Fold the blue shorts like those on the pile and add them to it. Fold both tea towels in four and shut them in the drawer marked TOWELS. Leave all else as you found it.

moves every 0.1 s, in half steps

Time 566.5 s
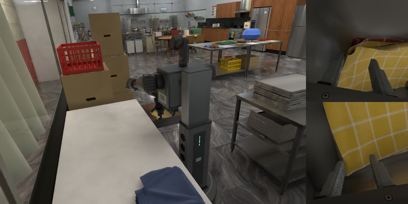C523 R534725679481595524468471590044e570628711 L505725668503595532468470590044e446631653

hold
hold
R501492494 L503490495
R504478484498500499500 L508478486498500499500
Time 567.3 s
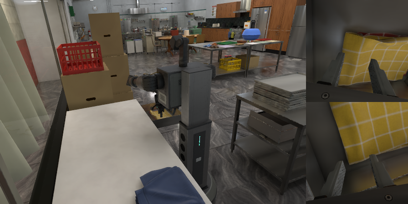C523 R535714675481596522468472591044e565622711 L506715664504595531468472590044e448625656

R504432500492500498500e504428514 L493430496492500498500e492428509
R506420506490500497500 L488420500490500497500e482416503
R507410511489500496500 L483412502490500497500e470410497
R509408512489500496500 L478410502489500496500e462412485
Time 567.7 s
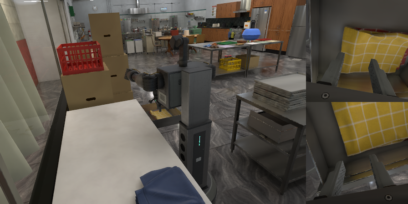C523 R537699676483597516468479592044e568606714 L503699664506597525467478592044e445610657

R513412517490494494500 L471412502489504499500
R516420521495484493497 L467416502490506501500
R519428527496474491500 L455422498491510504500
R524432530499470490500 L444426493492512507500
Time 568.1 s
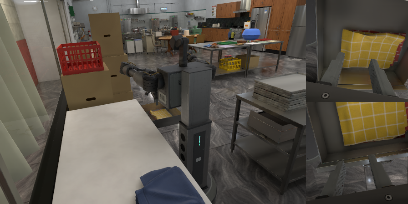C523 R540683680486599510456485588041e579590717 L496683664506598518472484595044e437594652

R530434536499468490500 L431428488492512507500
R535436540499468490500 L421430485492512507500
R537444544498470492500 L417436485493512505500e439432426
R535454540498474492500 L424448484494510506500e456426431
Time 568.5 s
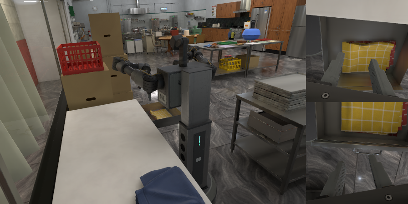C523 R547671688490599507438489577041e595580718 L481670661503599513480488597044e425581640

R530466533499478495500 L438460488495508504500
R523476525500484496500 L452472491
R513486517 L471482495497502501500
R505494507501496498500 L485492498499502502500
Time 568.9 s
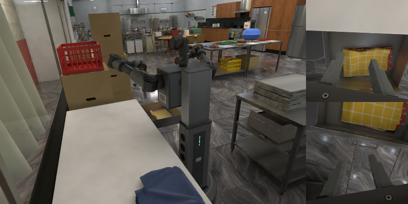C523 R551667693492600506431490571041e604576718 L472664660502599511483490598044e419574630

R501498503
hold
hold
R515518513502490508500
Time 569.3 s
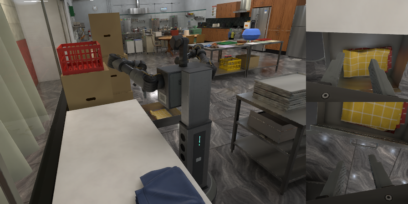C523 R551667693492600506430490570041e604576718 L472664660502599511484489598044e419573630

R530534529503478518500
R541546537505472524500
R541546537506470526497
R537548532506470526497e626574485 L503500499
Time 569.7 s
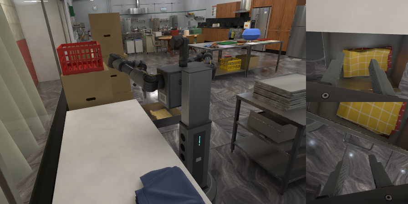C523 R558676700476597506420477556038e624588719 L473664660502599511484489598044e419573630

R531548531507472525500
R525548528507472525500
R524548527508470526500
R520548525507470527500
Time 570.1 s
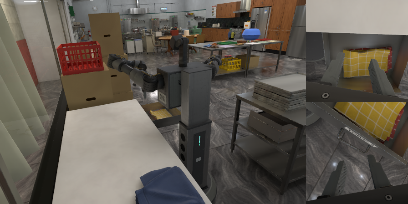C523 R563685705459591504416461539038e647602713 L472665660502599511484489598044e419574630

R515550522506470526500
R506550517506470526500
R502550513507470525500
R497550510508470526500
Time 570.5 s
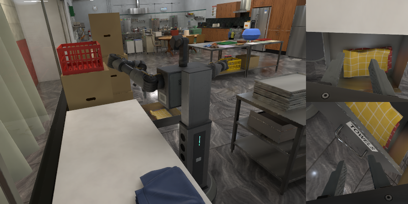C523 R564695708445583498418446520038e660613705 L472665660502599511484489598044e419574630

R493552508506470526500
R492558507506470526500
R490560506506470526500
R490562506508472526500e486540501
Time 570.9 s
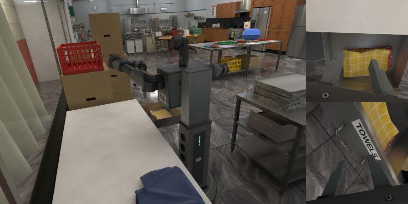C523 R563706710432573488427432502038e661621703 L472665660502599511484489598044e419574630

R490562506507472525500
R490560506507472525500
R490554506507472525500
R488548505506476522500
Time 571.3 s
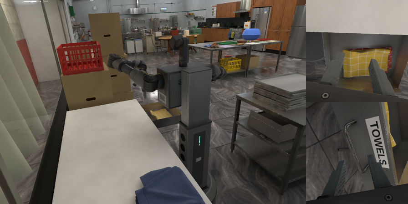C523 R561717711424561478440421486038e656629704 L472665660502599511484489598044e419574630

R486542504504480516500
R478536499
R470532492501496503500
R464524486
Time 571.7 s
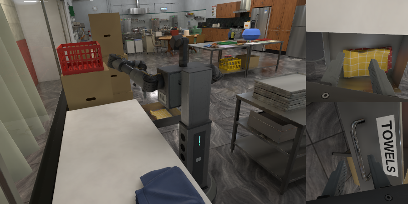C523 R556725710423557473446418481038e649636706 L472665660502599511484489598044e419574630

R465518485
R470512488
R480508491
R490504497
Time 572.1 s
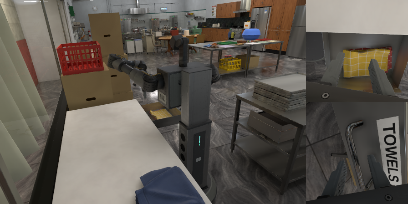C523 R551727708423558473446418481038e645640706 L472665660502599511484489598044e419574630

R497502498
hold
R501500498500500500462
hold
